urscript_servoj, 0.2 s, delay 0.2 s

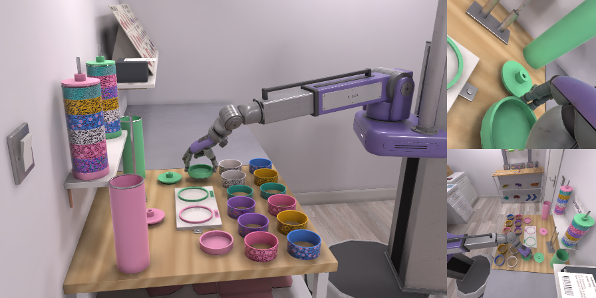R joints -28 84 177 -29 -58 35, 740 281 45, -1 -18 -98, 100 -2 0, 83, tips 15 -1 122, 24 97 121, 6 96 123, -8 29 66, -17 30 57. Torso joints 593. Base. Camera 507 1621 611, 10 -93 -34, -99 -11 0
servoj([-0.4815, 1.4697, 0.177, -0.5106, -1.0057, 0.6141])
rq_move(28)
set_thumb([0.015, -0.001, 0.122])
set_index([0.024, 0.097, 0.121])
set_middle([0.006, 0.096, 0.123])
set_ring([-0.008, 0.029, 0.066])
set_little([-0.017, 0.030, 0.057])
set_torso([0.593])
set_base([0.000, 0.000, 0.0000])

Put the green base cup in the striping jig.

servoj([-0.5734, 1.5140, 0.210, -0.5361, -1.0906, 0.6801])
rq_move(69)
set_thumb([0.015, 0.018, 0.122])
set_index([0.023, 0.089, 0.123])
set_middle([0.006, 0.086, 0.123])
set_ring([-0.008, 0.029, 0.063])
set_little([-0.016, 0.031, 0.057])
